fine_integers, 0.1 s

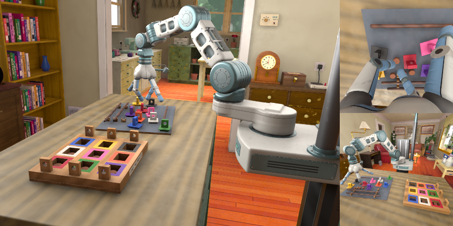R 606 -285 69, 0 0 -100, 60 80 0, 14, tips 0 -17 157, 124 0 138, 0 16 157, -124 0 138. Base. Camera 230 978 396, 19 -94 -29, -98 -21 4
60564,-28535,6906,-10019,-29756,-23,1388,0,-1661,15740,12425,0,13792,0,1627,15737,-12389,0,13826,0,0,0

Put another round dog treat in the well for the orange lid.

60499,-28463,5647,-10148,-29711,-24,1390,0,-1667,15739,12433,0,13749,0,1640,15735,-12374,0,13878,20,0,5
